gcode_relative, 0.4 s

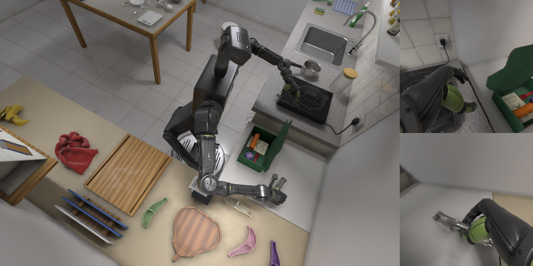R 562 -303 70, 15 57 -81, 97 -23 1, 12, tips 16 25 124, 17 54 124, 6 50 124, -10 40 61, -21 40 56. L 458 234 252, 3 -58 -81, -97 16 -15, 59, tips 15 -10 125, 24 -84 126, 7 -84 125, -10 -40 66, -22 -39 59. Base. Camera 141 -795 1240, -10 50 -86, 93 35 9

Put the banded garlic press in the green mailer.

T1 G91 G1 X-0.9 Y-60.8 Z59.4 A0.0 B0.0 C0.0 S0.0
T1 M100 (thumb) -0.2 2.8 -2.1
T1 M100 (index) -0.5 -2.0 -0.8
T1 M100 (ring) 0.1 0.0 -2.8
T1 M100 (little) -0.1 0.6 -2.0
T2 G91 G1 X-1.0 Y0.1 Z0.5 A0.0 B0.0 C0.0 S59.4
